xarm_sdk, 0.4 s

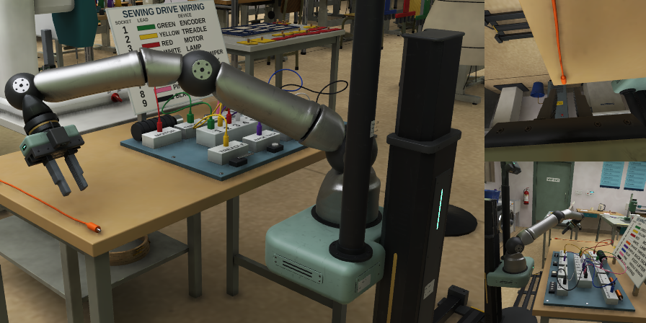R 350 526 74, -66 -1 -75, 0 -100 1, 28. Base. Camera -645 1133 539, 63 -70 -34, -74 -67 1
arm.set_servo_cartesian([349.9, 526.0, 74.2, 179.3, 41.1, -0.3])
arm.set_gripper_position(218)
base.move(0.0, 0.0, 0.0)

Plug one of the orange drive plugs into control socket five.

arm.set_servo_cartesian([348.4, 530.3, 72.7, 179.7, 41.7, 0.3])
base.move(0.0, -0.2, 0.0)
